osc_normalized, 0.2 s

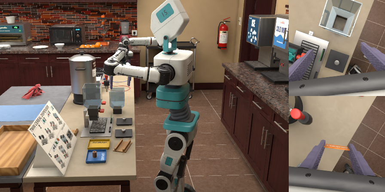R 546 -367 1065, 14 -15 -98, -74 -67 0, 63. L 438 -26 1048, 16 -14 -98, -66 -75 0, 128. Base. Camera -427 1995 1713, 30 -90 -32, -95 -32 0

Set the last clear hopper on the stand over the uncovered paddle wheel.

[0.000, 0.000, 0.000, 0.000, 0.000, 0.000, 0.11, 0.182, -0.286, -0.041, -0.046, -0.042, -0.359, -1.00, 0.000, 0.000, 0.000]
